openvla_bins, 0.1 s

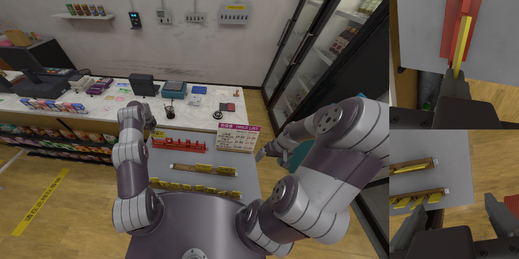R 362 149 637, 0 62 78, 99 9 -7, 94. L -306 14 948, 0 62 78, -12 77 -62, 4. Base. Camera 914, 0 -63 -78

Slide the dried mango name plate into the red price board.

128 128 128 128 128 128 255 128 128 128 128 128 128 0 128 128 128
